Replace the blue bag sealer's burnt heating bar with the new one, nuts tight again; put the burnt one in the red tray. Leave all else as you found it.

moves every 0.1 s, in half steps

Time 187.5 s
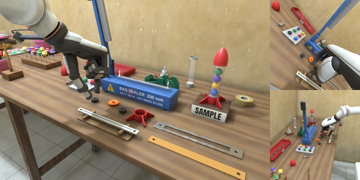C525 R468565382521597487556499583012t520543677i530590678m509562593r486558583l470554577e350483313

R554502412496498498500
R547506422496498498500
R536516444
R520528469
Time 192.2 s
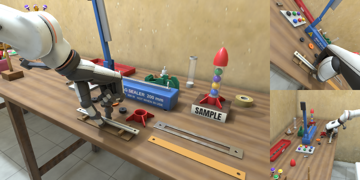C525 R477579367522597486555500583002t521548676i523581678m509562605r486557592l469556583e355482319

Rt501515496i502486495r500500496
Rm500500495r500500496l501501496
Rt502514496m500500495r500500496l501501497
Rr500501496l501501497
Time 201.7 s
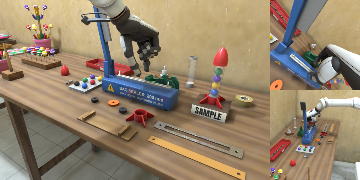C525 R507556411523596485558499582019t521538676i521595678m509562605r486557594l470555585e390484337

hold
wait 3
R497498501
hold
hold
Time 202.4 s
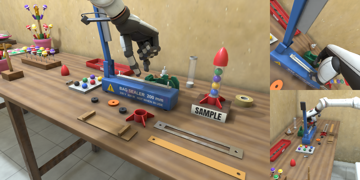C525 R507556412523596485558500582019t521538676i521595678m509562605r486557594l470555585e390484337

R500500500
hold
hold
Rt500494502i499508502
Rt500478503i499525503
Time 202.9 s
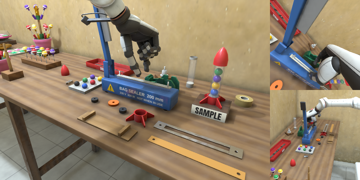C525 R507556412523596485558500582021t521537677i521597678m509562605r486557594l470555585e390484337

Rt500460502i499537502
Rt501460499i501542497
Rt500467496i501528495
hold
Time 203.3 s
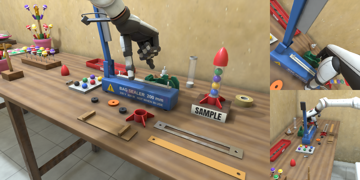C525 R507556412523596485558500582088t521493678i521643678m509562605r486557594l470555585e390484337

hold
Rt500497499
hold
R499496497t500507502i500497501
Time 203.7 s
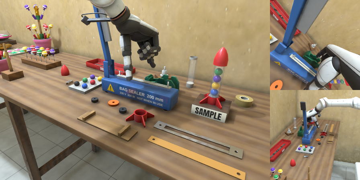C525 R507556412523596485558500582099t521484675i521648676m509562605r486557594l470555585e390484337

R499484497t500513502i500492502
R499470497t500516501i500488501
R504460486502500501500i500489501
R509458469503500503500t500508499i500490499
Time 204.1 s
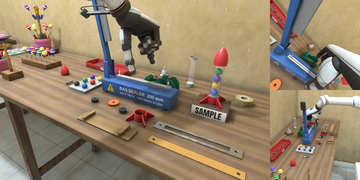C525 R508550410522596485558499582076t521501677i521634678m509562605r486557594l470555585e390484336

R518470445502500505500t500510500i500489500
R527488424504500506500t500514500i500489500
R532498413506498507500t500513500i500487500
R532498412505498509500t500510500i500488500
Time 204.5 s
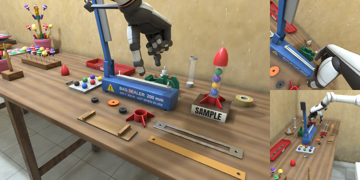C525 R513547394518598489557499582053t521516677i521619678m509562605r486557594l470555585e391484333

R532498413505500509500t501508496i500488494
R532500413503500508500t500509489i500488485
R530498413503500508500t501510483i502488479
R530498413503498508500i502490485
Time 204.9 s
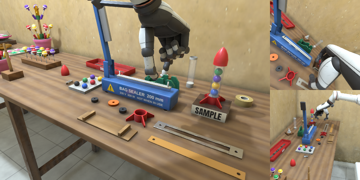C525 R520547375512599493556499583032t522528663i523601660m509562605r486557594l470555585e396485329

R530500413503498508500t501503491i502491493
R532500413504500506500t502507494i501497499
R531504415504500506500t501505496i500497500
R528510421503500508500
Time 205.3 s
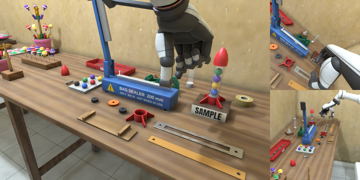C525 R527548357507600496555499583023t524535655i524596657m509562605r486557594l470555585e404488325

R527520424503500508500t500501499i500498500
R524530430504498506500
R520540441502498505500t500503500
R517548451500500504500t500503499i500498499l500500499
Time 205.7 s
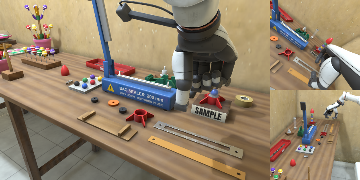C525 R532556342502600499554499584021t523536655i524595657m509562605r486557594l470555585e413492320

R512554462501500503500t501507498i501494498m500500497r499501497l501501497
R509558469501500503500t500501499i500499499m500500501r499500500l501500500
R505558478t501500501i500502501m500500501r500500501
R503556488t500499501l500500502
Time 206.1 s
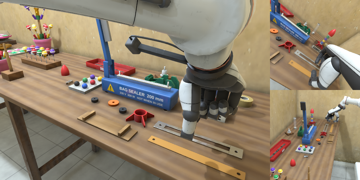C525 R534568336500600500554500584018t524539654i524594656m509562605r486557594l470555584e418495318

R499552493
R500552496500500500500
R499540497
R498528499
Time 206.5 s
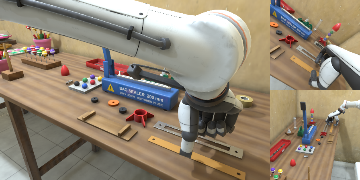C525 R534579335500600500554500584018t524539654i524595657m509562605r486557594l470555585e419497317

R497512501
hold
hold
R498498499
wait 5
R499496502
